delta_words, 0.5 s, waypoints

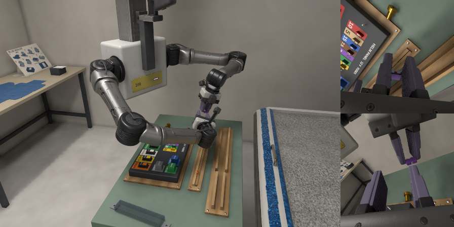R 141 554 1096, 1 -8 100, 93 36 2, 36. L 162 552 1175, -30 95 6, 94 28 22, 18. Base. Camera 705, -1 44 90, 100 2 0

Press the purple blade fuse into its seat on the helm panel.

R right 0 L left 18 up 11 near 19 tipnear 3 cw 11 tipleft 4 close 18
